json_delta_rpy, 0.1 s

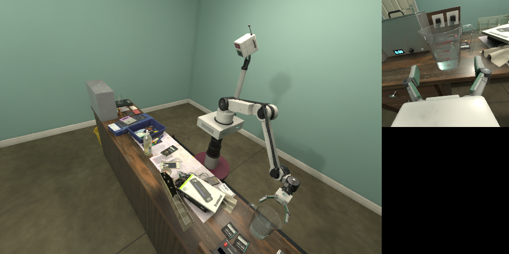R 796 -469 82, 3 -98 -20, -100 -3 0, 126. Base. Camera 833 -1198 902, -61 58 -53, 63 77 10

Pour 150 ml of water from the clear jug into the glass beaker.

{"arm": {"position": {"x": 0.2, "y": -4.7, "z": -1.1}, "rotation": {"roll": 0.2, "pitch": -0.1, "yaw": -0.3}}}
